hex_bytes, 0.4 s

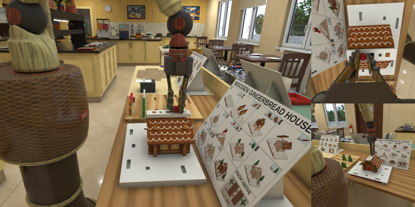R 77 265 674, 0 100 -2, -100 0 -7, 20. Base. Camera 445, 0 35 94, 100 -1 0

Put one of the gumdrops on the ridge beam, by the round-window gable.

800800800800800800B8A800800800
